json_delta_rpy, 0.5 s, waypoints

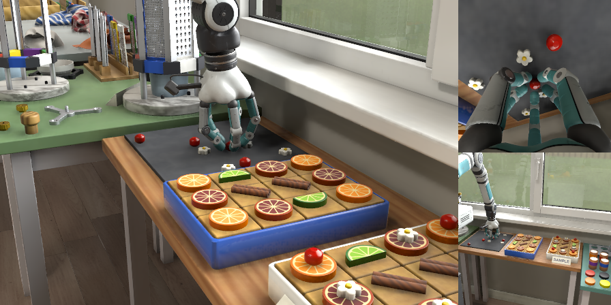R 646 25 30, 12 2 -99, 97 19 12, 28, tips 0 -22 146, 21 -7 146, 13 18 146, -13 18 147, -21 -7 146. Base. Camera 212 -940 400, 38 85 -35, 91 -41 -1

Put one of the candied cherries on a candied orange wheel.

{"arm": {"position": {"x": -0.1, "y": 0.1, "z": -3.8}, "rotation": {"roll": -0.3, "pitch": -0.1, "yaw": 0.0}, "grip": 0.02, "thumb": {"thumb_x": 0.0, "thumb_y": 7.6, "thumb_z": -0.8}, "index": {"index_x": -8.2, "index_y": 2.6, "index_z": -0.8}, "middle": {"middle_x": -5.7, "middle_y": -7.8, "middle_z": -1.6}, "ring": {"ring_x": 5.1, "ring_y": -7.7, "ring_z": -1.8}, "little": {"little_x": 8.2, "little_y": 3.1, "little_z": -1.6}}, "base": {"forward": 0.3, "left": -0.5, "turn_left": 0.1}}
